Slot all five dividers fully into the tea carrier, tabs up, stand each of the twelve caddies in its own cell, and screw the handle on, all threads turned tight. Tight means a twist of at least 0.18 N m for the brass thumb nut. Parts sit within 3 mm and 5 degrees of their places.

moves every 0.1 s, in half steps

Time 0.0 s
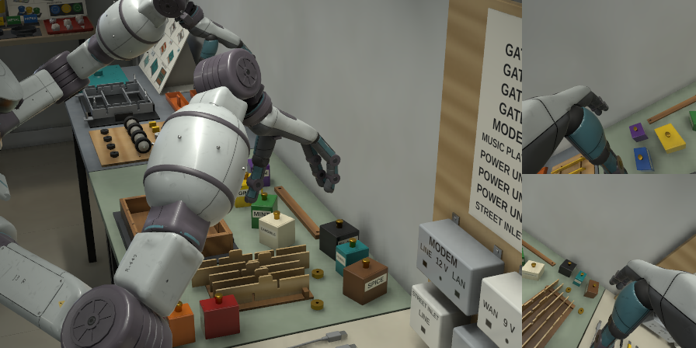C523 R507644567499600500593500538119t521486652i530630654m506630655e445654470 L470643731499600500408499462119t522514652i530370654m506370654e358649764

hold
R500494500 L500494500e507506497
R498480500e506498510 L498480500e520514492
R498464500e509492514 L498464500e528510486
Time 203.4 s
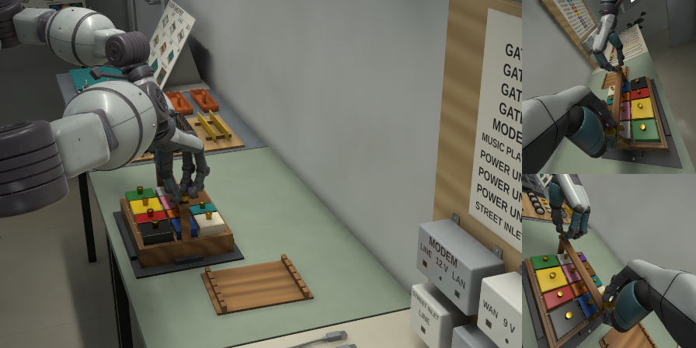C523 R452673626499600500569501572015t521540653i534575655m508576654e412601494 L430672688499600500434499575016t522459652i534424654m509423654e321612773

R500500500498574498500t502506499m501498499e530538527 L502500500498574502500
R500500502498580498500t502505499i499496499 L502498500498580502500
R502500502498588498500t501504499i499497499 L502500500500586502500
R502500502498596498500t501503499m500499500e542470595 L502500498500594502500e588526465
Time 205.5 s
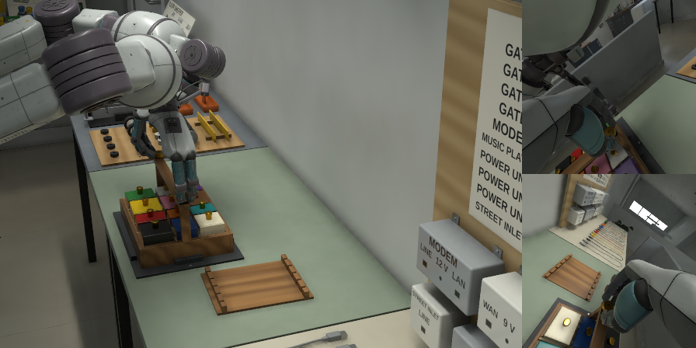C523 R452673627500600500523500403018t521539653i534576655m509577654e427584549 L431672688499600500599501514017t522461653i534424654m509423654e366607744

Ri500501500m500501500 Lt500501500i500499500e499482496
Rt500498500i500501500m500501500 Lt500501500i500498500m500499500
R500498500500494500500t500497500i500504500m500504500 L502498500500492500500t500503500i500497500m500496500
R500496500500478500500 L502498500500476500500
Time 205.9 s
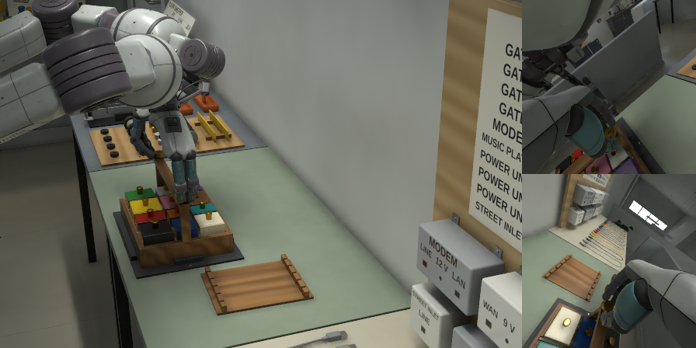C523 R452672627500600500524500403022t521536653i534578655m509579655e427584549 L430672688499600500599501515022t522463653i534422654m509421654e366605743

R500496500500458500500e491488478 L500496502500456500500e481500517
R498498500500436500500i500502500 L500496502500434500500i500498500
R498496500500416500500e487494439 L498496502500418500500t500501500
R498496498500406500500e482494418 L498498502498406500500i500498501
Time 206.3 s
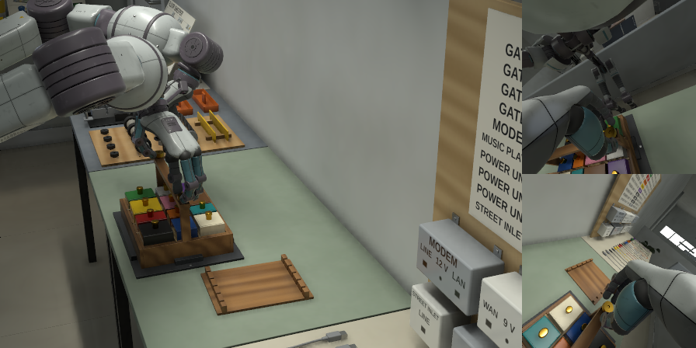C523 R452672627499600499557500418027t521535653i534581655m509582654e425582541 L431671688499600501586501551026t522465653i534420654m509418654e360605749

R496498497502400498500e487528397 L498498502498400498500
R496498497502398498500t500499501 L498498502498398498500
R501500494502400500500 L500498500496400499500
R501500496504402501500 L498498502496402499500e405488551
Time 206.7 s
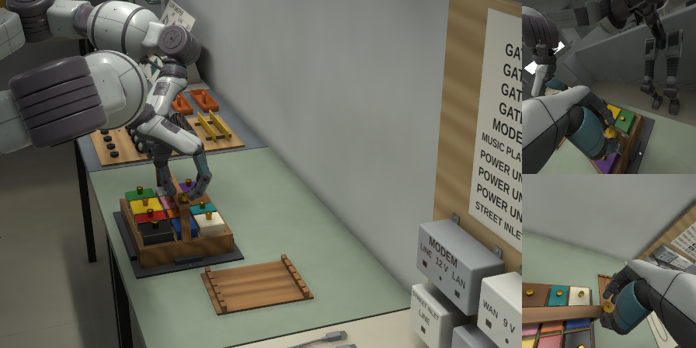C523 R452671626499600498599500488028t521534653i534582655m509582654e421589518 L430671688498600501520499598027t521466653i534418655m509418654e343605761

R500500498504404501500 L498500502498404498500
R499500496504408501500e466546404 L498498500499408496500e415464528
R501500496504416501500 L496498499497416495500
R503498496504422501500 L498498500497422495500
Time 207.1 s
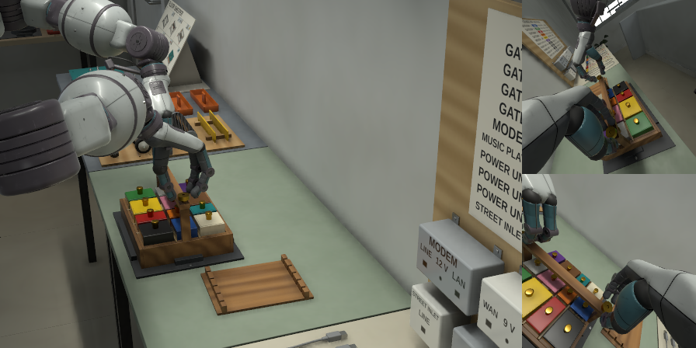C523 R452672626500600498588501547028t521534654i534582655m509582654e415598499 L430671689497600501460499592027t521466653i534418655m509418654e326597767

R504500499504428503500e481528455 L498500500498428498500
R504502499504434503500 L500500498500434498500
R504500499504440503500 L498498498500440498500
R502500498504444503500 L498498498500446498500e487448480
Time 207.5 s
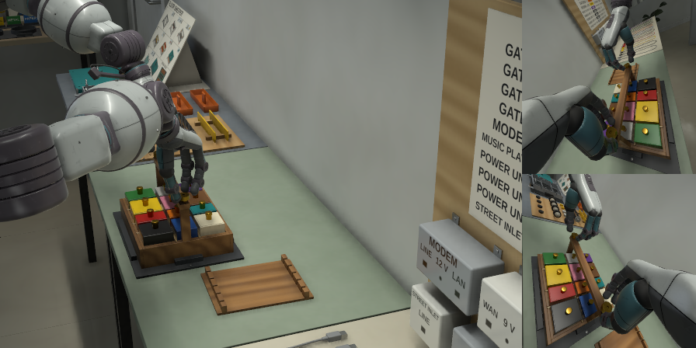C523 R452672626501600498552501585028t521534654i534582655m509582654e412603493 L430672688498600499419499559027t521466653i534418655m509418654e319582763

R502500500502448502500e511548496 L498500498500448498500e493478491
R502502502502446502500 L498502500502446500500e502502500
R504502501502442502500 L500502500502444500500e511518506
R504500501500438502500 L502500498502438498500e521532509
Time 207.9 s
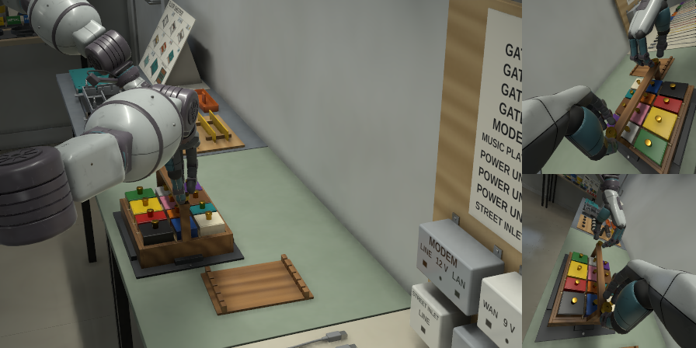C523 R452672626501600500513500599028t521534654i534582655m509582654e415612493 L429671688498600499402498522027t521466653i534418655m509418654e320582763

R502502500500430502500 L502500498502428498500e537544508
R502502500499420504500 L502502498502418498500e558556503
R504500501499410504500 L502500498502410498500e581556488
R504502503498402502500 L502502498502404500500
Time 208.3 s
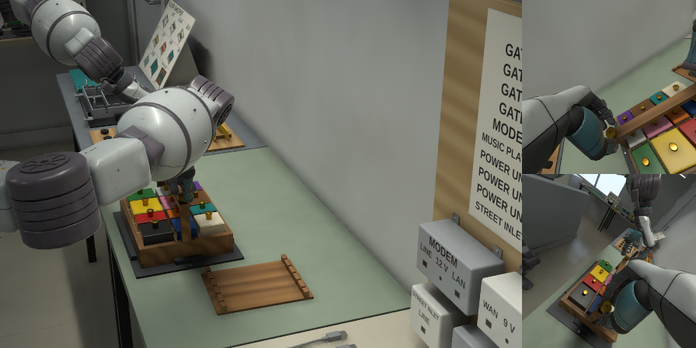C523 R452671625500600500459500591028t521534654i534582655m509582654e422618504 L429671688499600498406498467027t521466653i534418655m509418654e331593764

R502502502498398502500 L504502499504400501500
R500500502498398502500e545508604 L503500496504398503500e602472426
R500500502496398501500e537490605 L501500494504398503500e593460419
R499500504496402501500e529482601 L500500498504402503500e583466419
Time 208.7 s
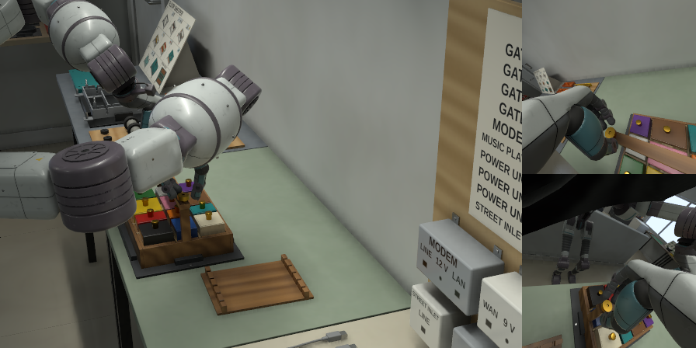C523 R453672626500600502404500528028t521534654i534582655m509582654e431620524 L430672688500600498463498407027t521466653i534418655m509418654e350588750

R499502504496410501500 L502500500504412503500
R499502504496424499500e516488571 L502504500504424503500e554496449
R499504504496446499500e507474550 L502504500504444503500e537482455
R498502500496464499500e501466533 L500502498504466503500e522472463
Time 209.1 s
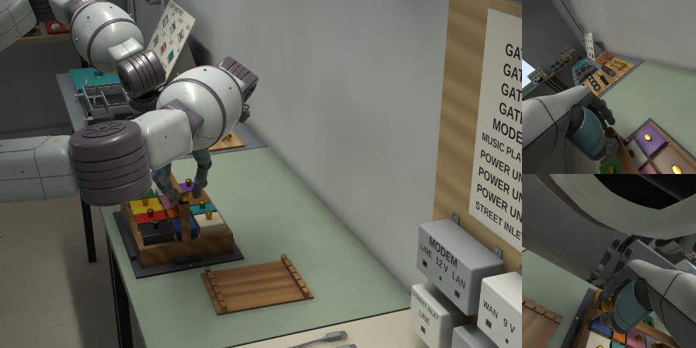C523 R453672627499600501404499473028t521534654i534582655m509582654e435617538 L430672689500600499518499402027t521466653i534418655m509418654e361586739

R496500497496482499500 L498500498502484502500
R498500500 L498500498
hold
hold
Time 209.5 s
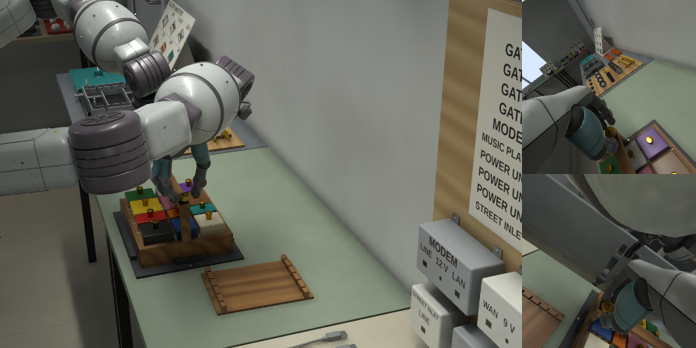C523 R453672626499600500406499466028t521534654i534582655m509582654e435614540 L430672688499600500525500403027t521466653i534418655m509418654e362584737

hold
Rt501502500 Lt500499500i500502500
R498498500500504500500t501505500i500496500m500496500 Lt500496500i500505500m500503501
R498500500500506500500t500506500i500495500m500495500 L500500500500502500500t500495500i500505500m500504501
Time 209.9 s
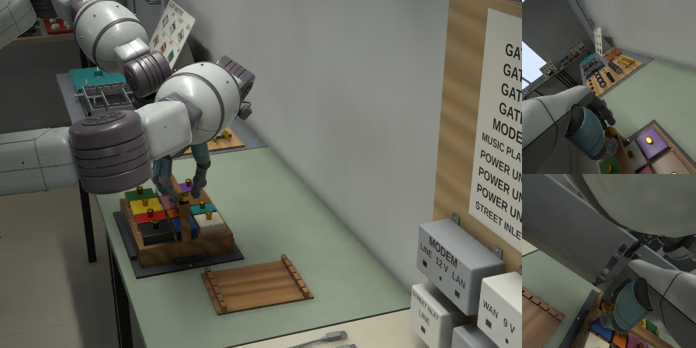C523 R453672626499600499406499467026t521535654i534581655m509581654e435614540 L430672688499600500525500403025t522465653i534420655m509419654e362584737

Ri500495500m500495500 L500502502m500505500
R500502500500504500500t500504499i500499500m500499500 L500502502500502500500i499503499m500501499
Rt501507498i499497499m500498499 L500502500500504500500t500494499i499504499m500502499
R500500500500506500500t501510497i499496498m500496498 L500500500500506500500t501489497i499506498m499504498
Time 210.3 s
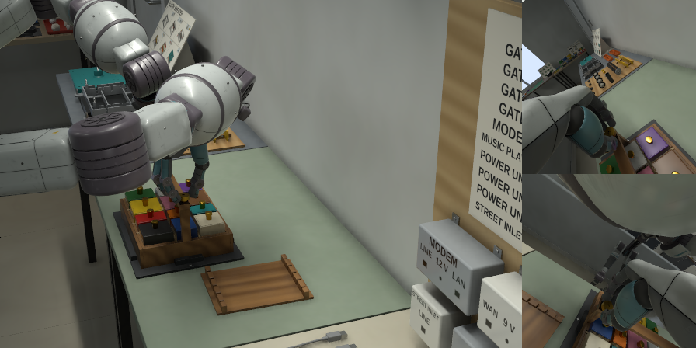C523 R453673626499600499405499469018t521540653i534578655m509578654e434615539 L430672688499600500523500403018t522462653i533424655m509422654e362584737

R500500500500514500500t501508498i499496499 L500500500500514500500e491492503
R500498498500526500500t501509498i499495499e495498479 L498500500500526500500
R500498498500552498500t501509498m499496499 L498498500500552500500
R498500498500580498500e484498433 L498498502500580500500t500493498e449496545
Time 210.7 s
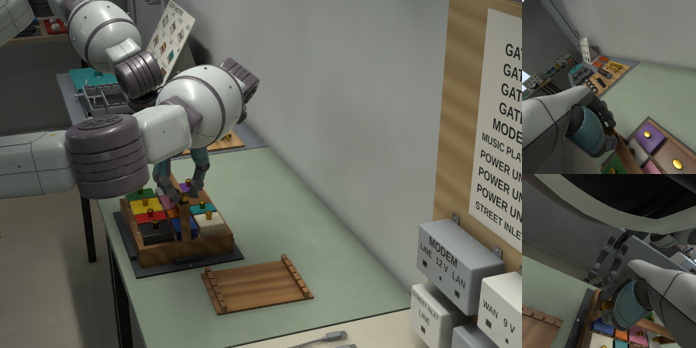C523 R453673626500600499401499485016t521541653i533577655m509577654e434615535 L430673688499600500508500400016t522460653i534425654m508423654e359583740

R498500498502598500500t501508498i499496499 L498498502500598498500t500492498
R498500498504606501500t501506498i500497499m500498499e467498398 L496498501498606498500e412512576
R498500500504608501500t501505498m500499499 L498498502498608498500
R498498500504608501500t501504499i500498499e453486396 L497498504498608498500t499491498e397538582
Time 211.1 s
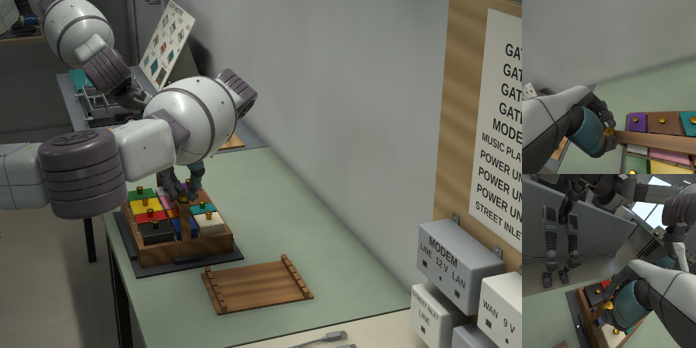C523 R453673626500600498422501563016t521540653i534577654m509576654e427614515 L430673688498600501431499428016t522460653i534425654m508423654e342585754

R498500500504602501500 L497498504496602499500
R498498500504594499500t501508498i499497499e451474420 L497498504496594499500e412546562
R498500500504586499500t502511497i499495499m500497499 L499498504496586497500t499494498
R498498500504578499500e461462452 L499498504496578497500i499504499m501503499e442534534
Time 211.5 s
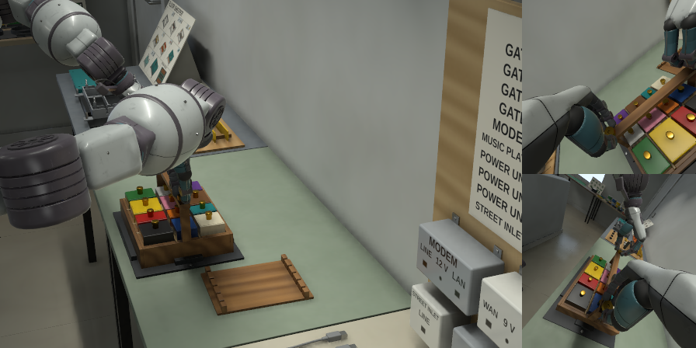C523 R452673626499600498483502598016t521540653i534577654m509576653e417608498 L429673688498600501400498491016t522460653i534425654m508423654e325594766

R498498502504570499500 L501498504496570497500t499495498
R498500502502564498500t502509498 L501498504496564499500t499495499m500502500
R498500502502560498500i499496499 L502498502496562499500t499493498m500503499
R498500502500560498500t502508498m500498500e489480494 L502498502496560499500e495556518
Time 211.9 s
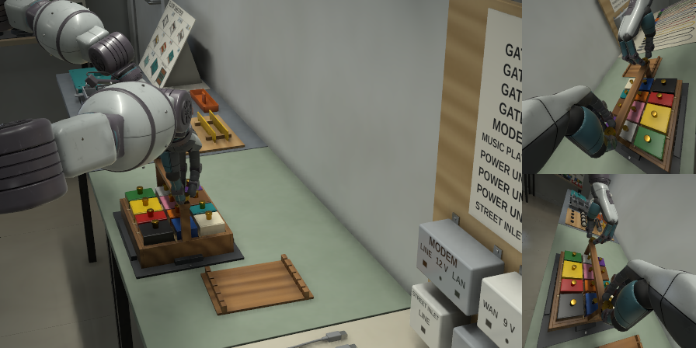C523 R452673626499600499526501596016t521540653i534577654m509576653e412599494 L429673688498600500406498534016t521460653i533425654m509423654e319600770

R498500502500560498500i499497499e501510496 L502498502498558500500t500493498e506576517
R500500502500564498500t502506499m500499500e512536500 L503498505498562500500t500494498
R500500502500568498500t502505499i499498499e522544513 L504498503498568502500
R500500502500574498500e530542527 L504498501498574502500
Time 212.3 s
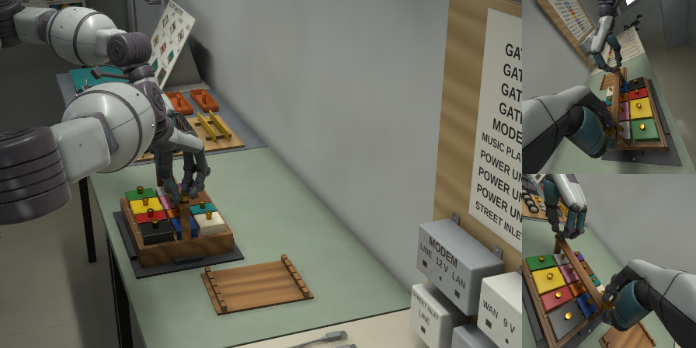C523 R452673626499600500572501569016t521540653i534577654m509576654e414605494 L430673688499600500437499577016t521460653i533425654m509423654e322612772

R500500502500578498500t502504499 L502498502498578502500t500493498
R502500502498584498500 L502498500500584502500t500491498i500505499m500504499
R501500504498594500500t501504499 L502498500500594502500t500490498
R501500504498602500500t501506499e546468610 L504498499500602502500t500491498e597522458
